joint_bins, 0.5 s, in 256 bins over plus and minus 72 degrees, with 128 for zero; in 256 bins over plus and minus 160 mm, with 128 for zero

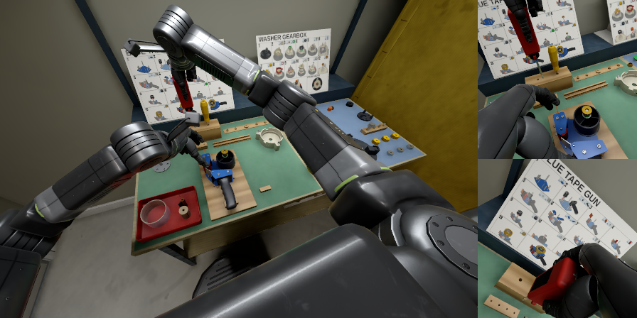R joints 85 11 -59 67 42 -90 48, 638 -58 278, 1 0 -100, 100 -7 1, 35, tips 15 21 124, 25 71 126, 6 71 125, -10 43 55, -22 42 51. L joints 63 23 -63 121 39 -86 88, 420 -50 197, -1 -46 -89, -100 5 -1, 84, tips 15 2 125, 24 -96 126, 6 -96 125, -10 -40 66, -21 -39 60. Torso joints 351. Base. Head -22 51. Camera 69 -29 577, 58 -24 -78, -38 -93 0

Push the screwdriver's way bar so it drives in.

120 152 134 185 141 108 141 54 128 128 128 128 128 128 128 128 128 128 128 128 128 128 128 116 135 141 132 125 146 139 224 128 128 128 128 128 128 128 128 128 128 128 128 128 128 128 127 128 128 128 128 128
